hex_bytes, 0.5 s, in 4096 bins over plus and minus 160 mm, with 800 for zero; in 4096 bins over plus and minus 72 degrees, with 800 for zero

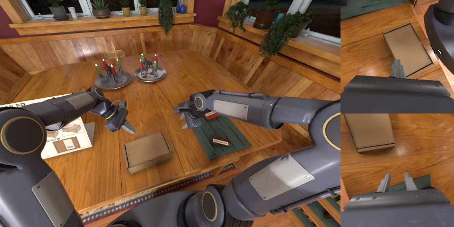R 66 494 411, -29 91 30, -23 -37 90, 39. L -184 503 367, 53 85 -7, -14 0 -99, 0. Base. Head -17 46. Camera 1420, 0 72 69, 100 0 0

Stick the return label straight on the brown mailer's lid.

221AE176967C65F7D8A56800800800800800800FFF800800800800800
